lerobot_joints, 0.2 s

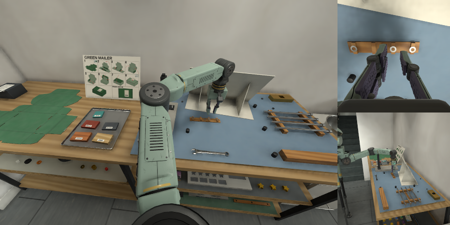R joints -15 102 92 71 78 92 127, 805 -221 88, 0 0 -100, -5 -100 0, 24. Torso joints 599. Base. Camera 240 3 557, 75 3 -66, 3 -100 0
{"j1.pos": -15.3, "j2.pos": 102.0, "j3.pos": 91.6, "j4.pos": 71.3, "j5.pos": 78.2, "j6.pos": 92.2, "j7.pos": 127.0, "grip.pos": 20, "t1.pos": 598.8, "forward.pos": 0.0, "left.pos": 0.0, "turn_left.pos": 0.0}

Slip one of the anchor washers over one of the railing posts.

{"j1.pos": -15.5, "j2.pos": 101.3, "j3.pos": 92.0, "j4.pos": 72.0, "j5.pos": 78.7, "j6.pos": 91.4, "j7.pos": 126.7, "grip.pos": 20, "t1.pos": 598.8, "forward.pos": 0.1, "left.pos": -0.2, "turn_left.pos": 0.0}
